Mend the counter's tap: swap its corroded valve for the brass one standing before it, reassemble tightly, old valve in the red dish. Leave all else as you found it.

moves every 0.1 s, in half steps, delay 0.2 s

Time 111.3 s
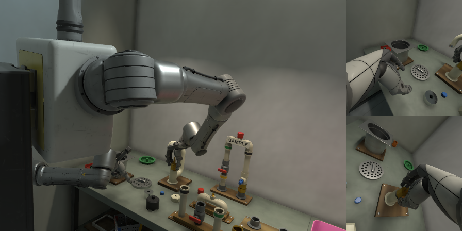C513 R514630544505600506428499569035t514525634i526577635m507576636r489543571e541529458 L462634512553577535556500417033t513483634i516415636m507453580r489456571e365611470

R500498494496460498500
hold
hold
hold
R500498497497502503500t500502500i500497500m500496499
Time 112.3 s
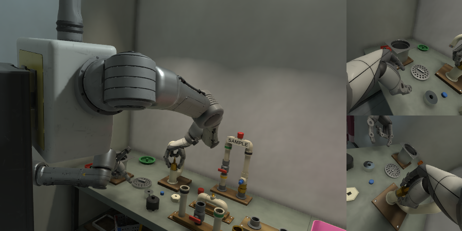C513 R514630544501600501405501530028t515528634i526572635m507571635r489543571e529543463 L462634513553577535556500417033t513483634i516415636m507453580r489456571e365611470

R500496494501584499500t500501500i499500500m500499500
R502494496503598500500t501510498i499497499m499494498r500500499
R499494499503608500500t501518496i498493498m499490497r500500497
R497494500503610500500t502520495i498490497m499488496
R497492500503612500500t501519494r500500497
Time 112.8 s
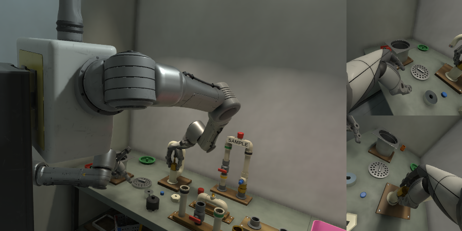C513 R514631544500600499447501585025t515530633i526570635m507572635r489543570e543528456 L462634512553577535556500417033t513483634i516415636m507453580r489456571e365611470

R500492500501612499500t502520494i499491497m500489496r500500497e446448545
R503494500500612497500t501520494r500500497e462498527
R502494496499612496500t502522493i499493498m500491496r500500497e477548514
R500494494499610496500t502522493r500501497e479584506
R502494496497612497500t501522494r500501497
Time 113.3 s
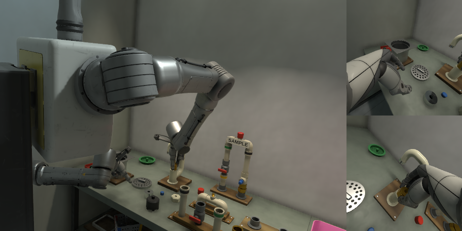C513 R514631545498600501546500589023t515529634i526567634m506569635r489543565e535522464 L462634512553577535556500417033t513483634i516415636m507453580r489456571e365611470

R500494494499594499500t501521494m500490496
R499494493499552496500t501521494r500501498
Rt501520494m500489496
Rt501520494i499491498r500502499
Rt501520494
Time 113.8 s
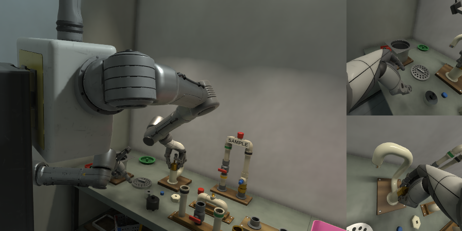C513 R514631544500600500594500533023t515531634i526569635m507571636r489545561e526534467 L462634513553577535556500417033t513483634i516415636m507453580r489456571e365610470

Rt500512497i499494499m500493498
R500494494503498497500t500502500i499499500m500499500r500499500
R500492494506496497500t500499500i499501500m500501500
R500490494506496497500
R500492494504498496500t500500499i500501499m500500499
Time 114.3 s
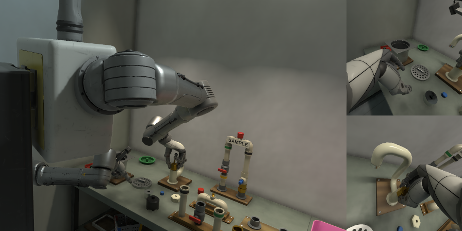C513 R514630544501600502594498534026t515529634i526570636m507572637r489546560e527534467 L462634513553577535556500417033t513483634i516415636m507453580r489456571e365611470

R500498494504498496500t500500499m500501499
R499502496504480496500t500497500i500504500m500504500
R500500497502440496500t499496500i500504500m500504500e539474480
R500498497496406496500e563476462
R502498496495392494500t500499500r500499505
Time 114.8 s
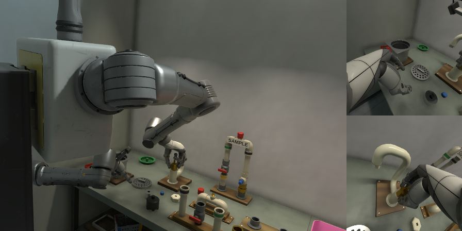C513 R514630544504600506589494546031t515527634i526573635m507575636r489545560e531531465 L462634513553577535556500417033t513483634i516415636m507453580r489456571e365610470

R502500496496388496500r500498507e571502444
R499498496497388497500r500499508
R499496496497388497500
R500496497496388496500r500500503
R499496499497390497500r500500502
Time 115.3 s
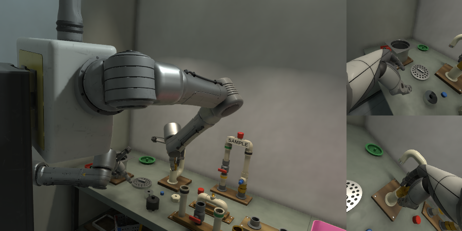C513 R514630544505600505498495600035t514525634i526576635m507576636r489544569e546528454 L462634512553577535556500417033t513483634i516415636m507453580r489456571e365611470

R499496499497390497500e478510518
R501496499496390496500
R503498497495392494500e438556539
R500496497496408496500
R499498496496448498500
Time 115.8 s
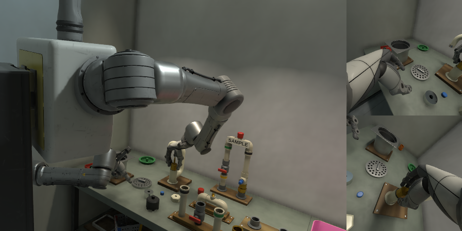C513 R514630544505600506419500558035t514525634i526576635m507576636r489544571e538532459 L462634512553577535556500417033t513483634i516415636m507453580r489456571e365610470

R497496497497482500500
hold
R499496496
Rt500501500i499498500m500497499
R500498497497502503500t501504500i499495500m500494499
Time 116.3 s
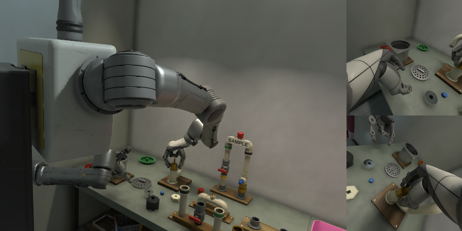C513 R514630544504600505404502528035t514525634i526576635m507576636r489544571e532538463 L462634512553577535556500417033t513483634i516415636m507453580r489456571e365610470

R501498499494502505500m500495500
R500500500493502504500t500503500i500495500m500496500
R500502497493514504500t500503501i501500500m500501500e495528494
R502502496497544503500t500501500i500499500m500499500
R502498496500570500500t501510498i499496499m500495499r500500498
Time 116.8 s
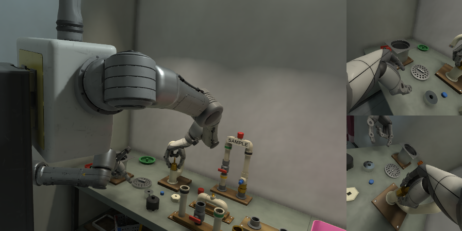C513 R514630544501600501405501531027t515528634i526571636m507571635r489544571e529542463 L462634513553577535556500417033t513483634i516415636m507453580r489456571e365610470

R499494496500586500500t501516495i498491498m499490497r500500497
R497494497501600501500t501519494i498489497m499489496r500500497
R497494497503608500500t501520494i498488496m500487495r500500497
R497494497503610500500t501520494m500489496r500500497
R497492500503610500500t501520494i499489497r500500497e461438540
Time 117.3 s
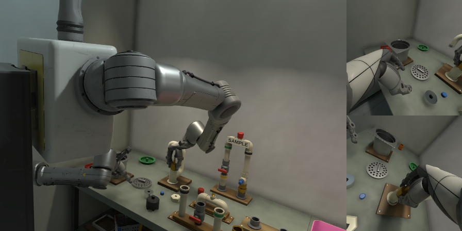C513 R514631544500600499451501587023t515531634i525570635m506570635r489544568e543527456 L462634512553577535556500417033t513483634i516415636m507453580r489456571e365611470

R500492500501612499500t501521494r500501497e458472537
R500492497500612497500t501522493r500501497e471520522
R499494496497612497500t502523493i499493498r500501497e479566509
R500494494497610497500t502523493
R500494494497610497500t501522493r500501498
